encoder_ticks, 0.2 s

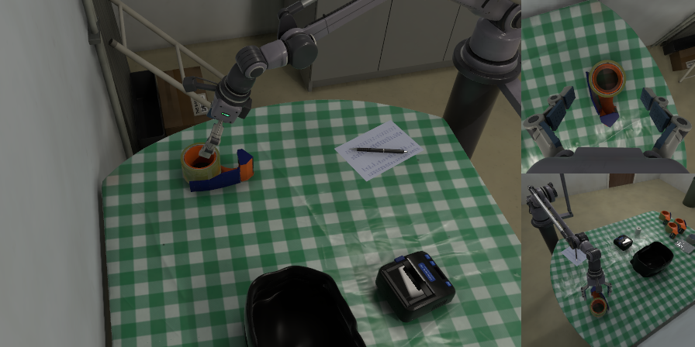R joints -12 61 107 -13 69 31, 728 105 133, 40 -13 -91, -29 -96 1, 106. Camera 799 968 1040, -14 -62 -77, -98 22 0
1909,2738,3268,1895,2829,2406,106

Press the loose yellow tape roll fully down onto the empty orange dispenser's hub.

1902,2699,3267,1892,2830,2413,106
